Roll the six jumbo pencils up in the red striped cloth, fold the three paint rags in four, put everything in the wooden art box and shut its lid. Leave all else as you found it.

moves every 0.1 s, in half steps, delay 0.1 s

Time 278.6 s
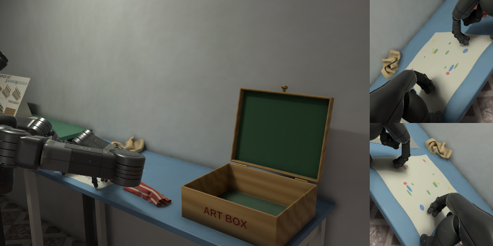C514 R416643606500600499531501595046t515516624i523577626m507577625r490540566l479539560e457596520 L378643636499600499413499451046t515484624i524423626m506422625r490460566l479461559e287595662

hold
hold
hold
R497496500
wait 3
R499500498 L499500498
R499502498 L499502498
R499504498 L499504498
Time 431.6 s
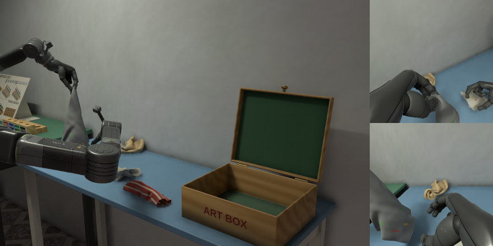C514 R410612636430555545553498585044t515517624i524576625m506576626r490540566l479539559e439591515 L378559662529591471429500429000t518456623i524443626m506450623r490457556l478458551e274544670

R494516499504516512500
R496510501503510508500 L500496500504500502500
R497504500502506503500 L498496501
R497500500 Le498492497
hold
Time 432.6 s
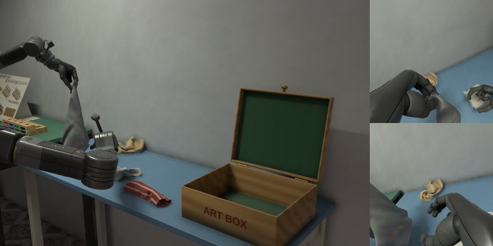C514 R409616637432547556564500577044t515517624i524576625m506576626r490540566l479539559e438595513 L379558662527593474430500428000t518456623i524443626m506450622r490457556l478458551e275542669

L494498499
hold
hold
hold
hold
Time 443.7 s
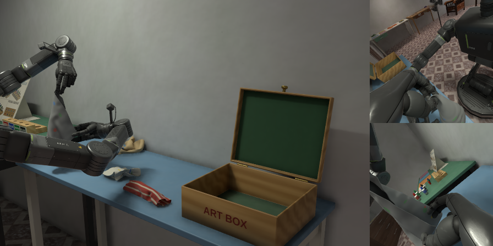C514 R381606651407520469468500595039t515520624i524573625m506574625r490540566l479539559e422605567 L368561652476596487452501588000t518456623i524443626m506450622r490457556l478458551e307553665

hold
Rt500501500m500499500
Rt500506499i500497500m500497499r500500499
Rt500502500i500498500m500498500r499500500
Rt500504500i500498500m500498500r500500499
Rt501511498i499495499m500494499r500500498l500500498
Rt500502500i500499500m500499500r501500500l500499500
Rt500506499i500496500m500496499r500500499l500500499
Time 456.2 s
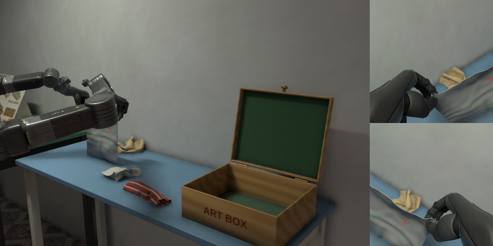C514 R424595665493597524557484580000t517545622i523556625m506552623r490543556l478542551e433562556 L382595699525597497432515428000t517455622i524443626m506450622r490457556l478458551e274563675

R483520478498500501500 L483520478
R483520478 L483518478498500501500
R483518478498500501500 L483518478
R483518478 L483518478498500501500
R482518476498500501500e505500486 L481518479
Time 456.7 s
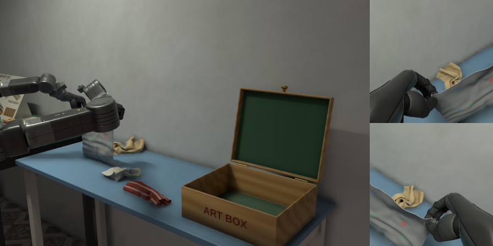C514 R420599661492597523558485580000t517545622i523556625m506552623r490543556l478542551e434564554 L378599695525597496432515428000t517455622i524443626m506450622r490457556l478458551e270565676

R480518478 L482516476498500501500
R481516479498500501500 L482516476
R483518478 L483520478
R483518478498500501500 L483520478498500501500
R483518478 L483518478
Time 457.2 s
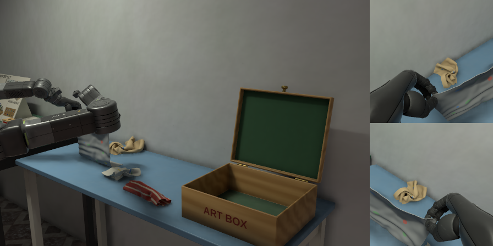C514 R416604655492597522558487580000t517545622i523556625m506552623r490543556l478542551e435565551 L374604690524597496432514428000t517455622i524443626m506450622r490457556l478458551e266567676

R483518478498500501500 L483516478498500501500
R482518476 L483518478
R482518476 L483518478498500501500
R483518478498500501500 L482518476e489502499
R484518479 L483516478498500501500
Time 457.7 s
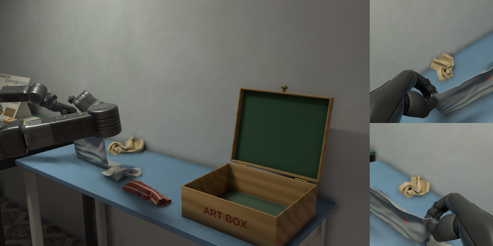C514 R411610650491597521558488581000t517545622i523556625m506552623r490543556l478542551e437567548 L370610684523597494432512428000t517455622i524443626m506450622r490457556l478458551e262569675

R483518478 L483518478
R483518478498500501500 L483518478
R483518478 L483518478500500503500
R483520478498498501500e502504493 L483518478
R483520478497498502500 L483520478497500502500
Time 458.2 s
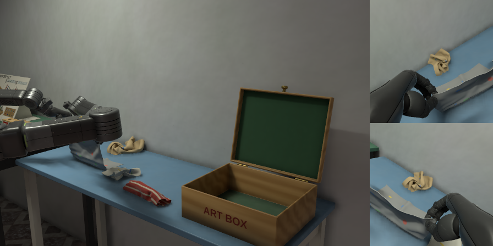C514 R407615644490597520558489581000t517545622i523556625m506552623r490543556l478542551e438570545 L365615679522597494432511428000t517455622i524443626m506450622r490457556l478458551e258571675

R485516481497500502500 L485518481497500502500
R488516484495500504500 L486514485495500504500
R491512489 L491512489
R493508491 L494508492
L498504494498500501500
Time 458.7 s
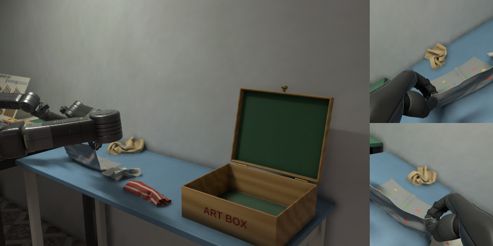C514 R404619641488598517558493581000t517545622i523556625m506552623r490543556l478542551e438571545 L362619675520598491432507427000t517455622i524443626m506450622r490457556l478458551e257572675

hold
L499498498500500500500
L499496498
R499498498
hold
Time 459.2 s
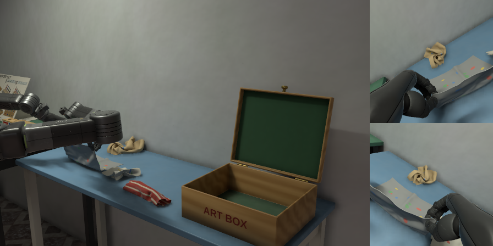C514 R403620640488598517558493581000t517545622i523556625m506552623r490543556l478542551e438571545 L361620675520598491431507428000t517455622i524443626m506450622r490457556l478458551e256573675

hold
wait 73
R504498502500502503500 L504496502
R509498508498502504500 L509496508500500503500
R514498515495500504500 L515496516496500505500
R516498518494500505500 L518496519494500505500e522488503
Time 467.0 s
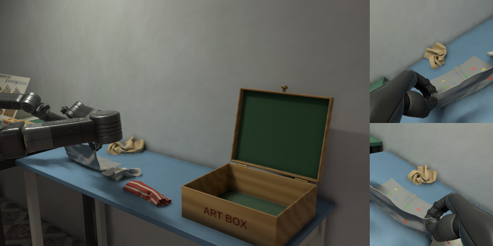C514 R404620642486598516558495581000t517545622i523556625m506552623r490543556l478542551e438571545 L363620676519598490431506428000t517455622i524443626m506450622r490457556l478458551e257572675

R519498521494500505500 L520496522494500505500
R519500521494500505500 L520498522494500505500
R518504519494500505500 L519502521494500505500
R518504519495500506500 L519502521495500504500
R516504521495500506500 L519502521495500504500
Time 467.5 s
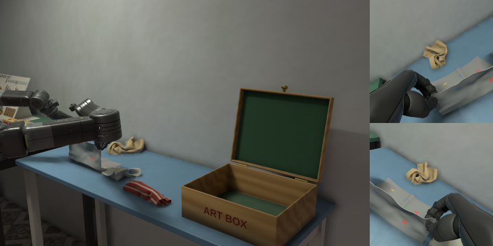C514 R409621647481598510558503581000t517545622i523556625m506552623r490543556l478542551e437571549 L368620682514598484431498428000t517455622i524443626m506450622r490457556l478458551e264571676

R518504519494500505500e494498518 L519504521494500505500
R516506518495500504500e494498518 L517506522494500505500
R516508518495500504500 L519506521495500506500
R516512518494500505500 L518508519495500506500
R516510518494500505500 L518508519494500505500
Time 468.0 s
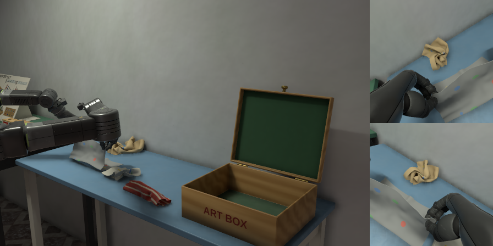C514 R413623652477597505558510581000t517545622i523556625m506552623r490543556l478542551e435572554 L373622688509597479431490428000t517455622i524443626m506450622r490457556l478458551e272571676

R515510516494500505500 L516512521494498505500
R515512516494500505500 L516512518494498505500
R515514516494500505500 L516514518494500505500
R514514517495500506500 L516514518495500504500
R514514515495502506500 L514516517496500505500
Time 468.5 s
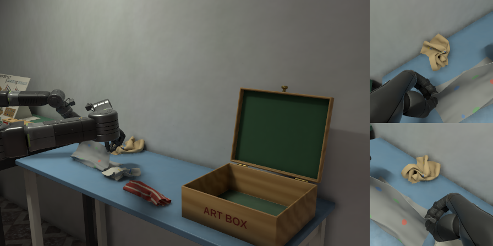C514 R417627656473596499557517581000t517545622i524556625m506552623r490543556l478542551e433574558 L376626692505596473432484429000t517455622i524443626m506450622r490457556l478458551e277573676

R514514515494500505500 L512516516495500506500
R513516513495500504500 L512516516494500505500
R511518514495500504500 L514518515494500505500e535506496
R511520511494500505500 L514520515494500505500e536506495
R513520513494500505500 L514520515494500505500
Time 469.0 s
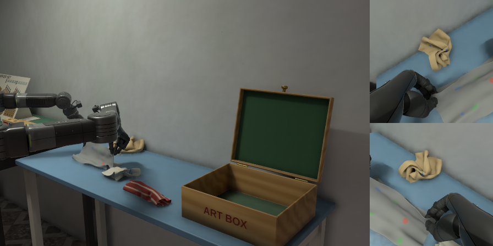C514 R420631660468595495556523579000t517545622i524556625m506552623r490543556l478542551e431577563 L380631696500595468433477430000t517455622i524443626m506450622r490457556l478458551e285575676

R511520511494500505500 L510520513494498505500
R509522511494500505500 L509522511495500506500
R507520509494500505500 L509522511496500505500
R508518507495500504500 L509520508495500504500
R506516505495502504500 L506520505495500504500
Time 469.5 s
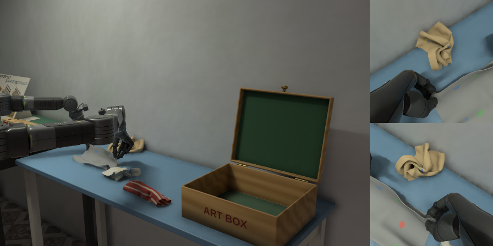C514 R423637664463592489555531578000t517545622i524556625m506552623r490543556l478542551e426581570 L383637700496593463434469431000t517455622i524443626m506450622r490457556l478458551e294578674

R504516505 L504516502497500502500
R502512503497500502500 L502510503497500502500
R503506500 L501508502
R500502500
hold
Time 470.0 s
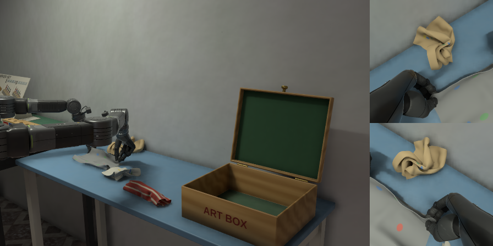C514 R424640665462591486554534577000t517545622i524556625m506552623r490543556l478542551e425582573 L383640701494592460435466432000t517455622i524443626m506450622r490457556l478458551e297580673

hold
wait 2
R502498499 L500498500
R503500500t500510496i498492497m500496498r500500501l500500501 L501500502t500488495i497511496m499503499r500501501l500500501
R502502503t499499500i499499499m500502500r500498504l501498503 L504502502t499500499i498503498m500496501r500501502l501502503
R504502505t498492502i500502500m501506501r500498508l501497505 L505502504t498507501i499500499m500493502r500503506l501503505
